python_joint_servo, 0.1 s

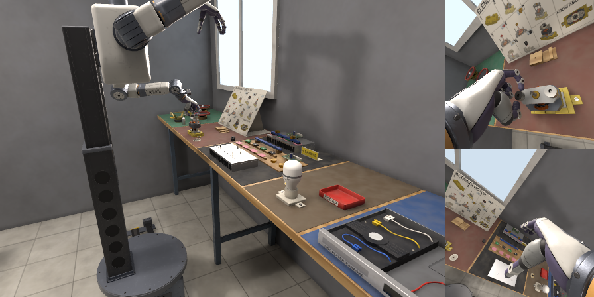R joints 117 13 -78 104 -97 102 -90, 449 47 1373, 0 0 -100, 100 0 0, 96, tips 15 -12 123, 21 106 124, 4 106 125, -13 107 122, -28 104 102. L joints -14 43 -6 118 10 -69 49, 432 375 911, 0 4 -100, -92 -38 -1, 6, tips 5 -32 106, 30 -62 108, 7 -44 69, -10 -41 63, -21 -40 56. Torso joints 846. Camera -48 -1209 1237, 38 87 -31, 91 -40 -3
right.servo_j([2.050, 0.224, -1.361, 1.823, -1.688, 1.776, -1.571])
right.gripper.move(0.096)
right.move_thumb(0.015, -0.012, 0.123)
right.move_index(0.021, 0.106, 0.124)
right.move_middle(0.004, 0.106, 0.125)
right.move_ring(-0.013, 0.107, 0.122)
right.move_little(-0.028, 0.104, 0.102)
left.servo_j([-0.240, 0.745, -0.101, 2.063, 0.179, -1.209, 0.855])
left.gripper.move(0.006)
left.move_thumb(0.005, -0.032, 0.106)
left.move_index(0.030, -0.062, 0.108)
left.move_middle(0.007, -0.044, 0.069)
left.move_ring(-0.010, -0.041, 0.063)
left.move_little(-0.021, -0.040, 0.056)
torso.move(0.846)

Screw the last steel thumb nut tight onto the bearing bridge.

left.gripper.move(0.011)
left.move_thumb(0.013, -0.029, 0.106)
left.move_index(0.023, -0.067, 0.108)
left.move_little(-0.021, -0.041, 0.056)
